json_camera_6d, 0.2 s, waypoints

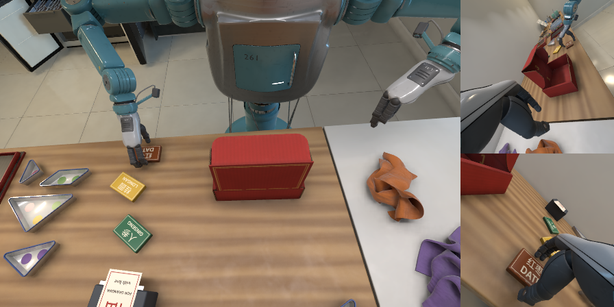R -270 -6 749, 7 53 84, 3 85 -53, 70, tips 15 2 124, 21 86 125, 4 90 125. L 348 -80 543, 0 58 82, 83 -46 32, 14, tips 15 -27 125, 15 -67 126, 7 -43 74. Base. Camera 633, -7 -53 -84
{"right": {"position": [-0.270, -0.006, 0.749], "rotation": [0.997, -0.061, -0.042, 0.029, 0.845, -0.533], "gripper": 0.070, "thumb": [0.015, 0.002, 0.124], "index": [0.021, 0.086, 0.125], "middle": [0.004, 0.090, 0.125]}, "left": {"position": [0.348, -0.080, 0.543], "rotation": [-0.558, -0.679, 0.476, 0.830, -0.456, 0.322], "gripper": 0.014, "thumb": [0.015, -0.027, 0.125], "index": [0.015, -0.067, 0.126], "middle": [0.007, -0.043, 0.074]}, "base": [0.000, 0.000, 0.000]}

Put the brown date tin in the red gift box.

{"right": {"position": [-0.270, -0.003, 0.753], "rotation": [0.997, -0.061, -0.042, 0.029, 0.845, -0.534], "gripper": 0.061, "thumb": [0.015, 0.008, 0.124], "index": [0.021, 0.080, 0.125], "middle": [0.004, 0.085, 0.125]}, "left": {"position": [0.348, -0.081, 0.543], "rotation": [-0.558, -0.679, 0.476, 0.830, -0.456, 0.323], "gripper": 0.014, "thumb": [0.015, -0.027, 0.124], "index": [0.015, -0.067, 0.126], "middle": [0.007, -0.043, 0.075]}, "base": [0.000, 0.000, 0.000]}
